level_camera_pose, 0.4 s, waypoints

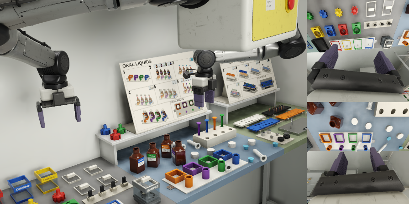R 181 386 1299, -1 100 0, 67 1 75, 60. L -300 327 985, 0 100 0, 93 0 37, 94. Base. Camera 1486, -1 28 96, 100 5 0
R545597575499600500567501575060 L425582496500600500593500537094 B500500500

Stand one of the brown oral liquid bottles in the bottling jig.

R532606579499600500589501545060
